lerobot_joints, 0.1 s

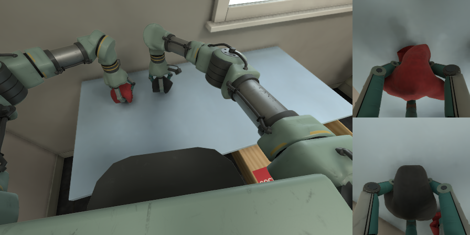R joints 81 1 -82 49 113 -109 -38, 620 -8 867, 0 0 -100, -51 86 0, 33, tips 0 -30 146, 19 11 145, -18 10 145. L joints 88 28 -96 78 -121 99 -42, 581 171 870, 0 0 -100, 47 -88 0, 34, tips 0 31 146, 19 -11 145, -19 -11 145. Torso joints 341. Base. Head -8 56. Camera 99 -9 1363, 55 -8 -83, -14 -99 0
{"right_j1.pos": 81.1, "right_j2.pos": 0.9, "right_j3.pos": -81.5, "right_j4.pos": 48.5, "right_j5.pos": 112.9, "right_j6.pos": -109.4, "right_j7.pos": -38.4, "right_grip.pos": 23, "right_thumb_x.pos": 0.0, "right_thumb_y.pos": -30.2, "right_thumb_z.pos": 145.8, "right_index_x.pos": 19.4, "right_index_y.pos": 11.2, "right_index_z.pos": 145.1, "right_middle_x.pos": -18.1, "right_middle_y.pos": 10.3, "right_middle_z.pos": 144.9, "left_j1.pos": 87.7, "left_j2.pos": 28.1, "left_j3.pos": -96.4, "left_j4.pos": 78.2, "left_j5.pos": -121.0, "left_j6.pos": 98.8, "left_j7.pos": -41.9, "left_grip.pos": 24, "left_thumb_x.pos": 0.0, "left_thumb_y.pos": 31.4, "left_thumb_z.pos": 145.6, "left_index_x.pos": 18.5, "left_index_y.pos": -10.8, "left_index_z.pos": 145.2, "left_middle_x.pos": -18.8, "left_middle_y.pos": -10.6, "left_middle_z.pos": 145.2, "t1.pos": 340.8, "forward.pos": 0.0, "left.pos": 0.0, "turn_left.pos": 0.0, "pan.pos": -8.1, "tilt.pos": 56.0}

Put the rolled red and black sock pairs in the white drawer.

{"right_j1.pos": 86.4, "right_j2.pos": 5.1, "right_j3.pos": -80.9, "right_j4.pos": 55.3, "right_j5.pos": 120.9, "right_j6.pos": -116.7, "right_j7.pos": -32.0, "right_grip.pos": 23, "right_thumb_x.pos": 0.0, "right_thumb_y.pos": -30.0, "right_thumb_z.pos": 145.8, "right_index_x.pos": 19.4, "right_index_y.pos": 11.2, "right_index_z.pos": 146.1, "right_middle_x.pos": -18.0, "right_middle_y.pos": 10.6, "right_middle_z.pos": 145.6, "left_j1.pos": 94.1, "left_j2.pos": 27.0, "left_j3.pos": -95.9, "left_j4.pos": 81.7, "left_j5.pos": -118.9, "left_j6.pos": 104.7, "left_j7.pos": -40.5, "left_grip.pos": 23, "left_thumb_x.pos": 0.0, "left_thumb_y.pos": 30.6, "left_thumb_z.pos": 145.8, "left_index_x.pos": 18.5, "left_index_y.pos": -10.8, "left_index_z.pos": 146.1, "left_middle_x.pos": -18.8, "left_middle_y.pos": -10.6, "left_middle_z.pos": 146.2, "t1.pos": 340.9, "forward.pos": 0.0, "left.pos": 0.0, "turn_left.pos": 0.0, "pan.pos": -8.2, "tilt.pos": 56.0}
